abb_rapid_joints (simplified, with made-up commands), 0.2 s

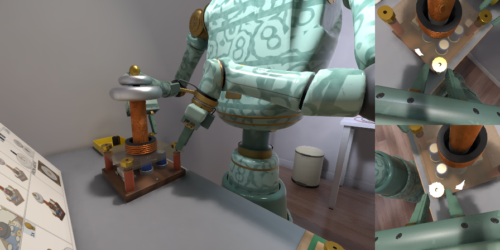R joints 3 36 -12 115 94 -108 -27, 339 -216 883, 2 47 -88, 100 -4 1, 34. L joints 35 20 -77 116 49 -92 57, 320 -39 884, 29 -38 -88, -80 -60 -1, 34. Torso joints 407. Base. Camera 589 339 1046, -59 -77 -23, -79 61 -2
T_ROB_R: MoveAbsJ [2.5,35.6,-12.4,115.5,94.0,-107.6,-26.6], v10, fine, tool0;
T_ROB_R: g_MoveTo 33.8;
T_ROB_L: MoveAbsJ [35.1,20.0,-76.5,116.1,48.9,-92.4,57.0], v10, fine, tool0;
T_ROB_L: g_MoveTo 33.8;
Set_torso [407.2];
Set_base [0.0,0.0,0.0];

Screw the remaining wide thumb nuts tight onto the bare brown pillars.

T_ROB_R: MoveAbsJ [4.6,33.5,-14.1,114.5,93.0,-109.0,-25.0], v80, fine, tool0;
T_ROB_L: MoveAbsJ [35.7,17.2,-76.6,113.4,49.0,-92.7,57.0], v80, fine, tool0;
Set_base [-0.1,0.0,0.0];
